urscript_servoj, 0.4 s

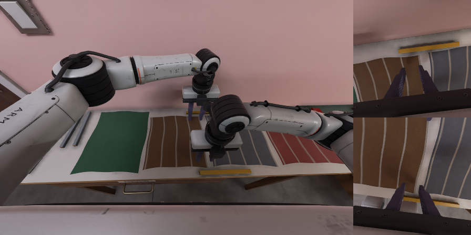R joints 65 34 -75 132 74 -103 91, 297 -105 833, 0 0 -100, 3 -100 0, 40. L joints 88 -7 -95 62 -89 85 -109, 483 -87 843, 0 0 -100, 3 -100 0, 40. Torso joints 313. Base. Head 0 52. Camera 145 0 1275, 61 0 -79, 0 -100 0
servoj([1.1295, 0.5967, -1.3173, 2.3021, 1.2904, -1.8039, 1.5935]) # right
rq_move(175) # right
servoj([1.5445, -0.1200, -1.6598, 1.0753, -1.5529, 1.4826, -1.9110]) # left
rq_move(176) # left
set_torso([0.313])
set_base([0.000, 0.000, 0.0000])
set_head([0.0005, 0.9089])

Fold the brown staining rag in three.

servoj([1.1451, 0.5978, -1.3535, 2.2949, 1.2824, -1.7748, 1.5969]) # right
servoj([1.5248, -0.1524, -1.6697, 1.0208, -1.5615, 1.4687, -1.9331]) # left
set_base([0.000, 0.000, 0.0001])
